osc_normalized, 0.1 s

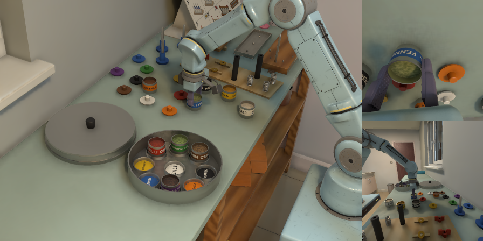R 587 -94 37, -1 0 -100, 0 100 0, 48. Camera 77 1107 920, 33 -73 -59, -89 -44 5

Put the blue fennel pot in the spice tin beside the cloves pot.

[-0.001, 0.000, 0.035, 0.000, 0.000, 0.000, -0.13]
